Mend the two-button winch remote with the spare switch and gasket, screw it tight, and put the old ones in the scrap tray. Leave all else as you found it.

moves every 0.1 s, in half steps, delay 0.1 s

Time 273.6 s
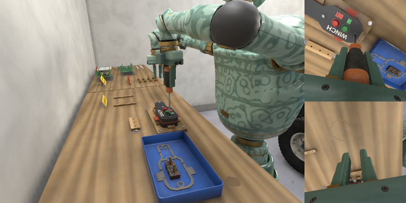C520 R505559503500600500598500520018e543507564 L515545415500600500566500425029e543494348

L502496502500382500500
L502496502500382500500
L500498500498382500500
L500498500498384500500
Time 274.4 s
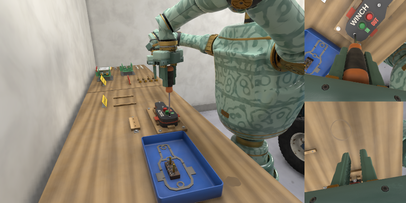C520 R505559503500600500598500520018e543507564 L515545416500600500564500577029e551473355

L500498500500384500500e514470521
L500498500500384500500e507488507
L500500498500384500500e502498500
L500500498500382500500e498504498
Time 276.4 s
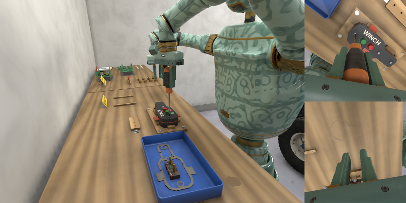C520 R506559503500600500598500520018e543507564 L515546415500600500449500586029e550474355

L500504500500568500500
L500504500502568500500
L500506500502566500500
L502506500502566500500
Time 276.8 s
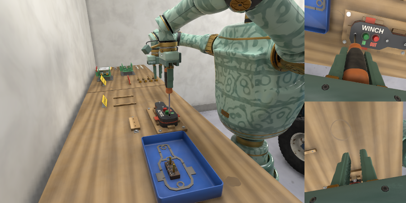C520 R506559503500600500598500520018e543507564 L515546416500600500495500600029e547480352

L502506500500568500500
L500506500500568500500
L500506500502566498500
L500506498502566498500
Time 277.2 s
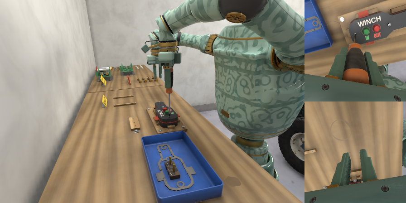C520 R506559503500600500598500520018e543507564 L515546416500600499542501591029e545485350

L502506498502568500500
L502506500502568500500
L502506500500568500500
L502506500500564498500
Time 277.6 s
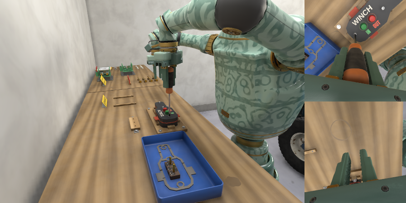C520 R506559503500600500598500520018e543507564 L515546416500600500579500561029e543491349

L502506500500550498500
L500498500500480500500
hold
hold
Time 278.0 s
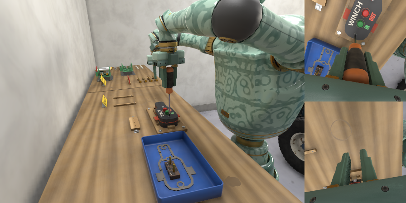C520 R505559503500600500598500520018e543507564 L515546416500600500584500554029e543491349

L502500500
hold
L502502500500504500500
L502506500502510500500
L502508500502512500500
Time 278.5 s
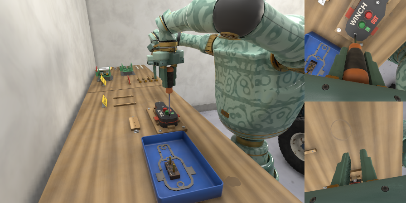C520 R505559503500600500598500520018e543507564 L515546416500600499585501553029e543491349

L502508500502514498500
L502508500500516498500
L502508500500514498500
L502508500500514500500
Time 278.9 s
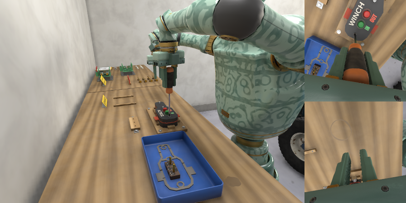C520 R506559503500600500598500520018e543507564 L515546416500600500590501544029e543492349

L502508500502516498500
L502508500502516498500
L502508500500514498500
L502508500500516498500
